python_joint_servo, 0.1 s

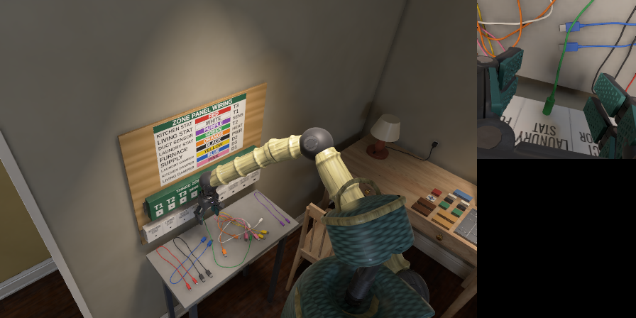R joints 123 -7 41 86 -45 -47 42, 755 192 166, 8 3 -100, -34 94 0, 79. Torso joints 676. Camera -235 454 1332, 72 -29 -63, -34 -94 5
arm.servo_j([2.144, -0.118, 0.723, 1.504, -0.789, -0.817, 0.733])
arm.gripper.move(0.079)
torso.move(0.676)

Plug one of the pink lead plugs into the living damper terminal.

arm.servo_j([2.213, -0.075, 0.718, 1.638, -0.799, -0.776, 0.796])
arm.gripper.move(0.112)
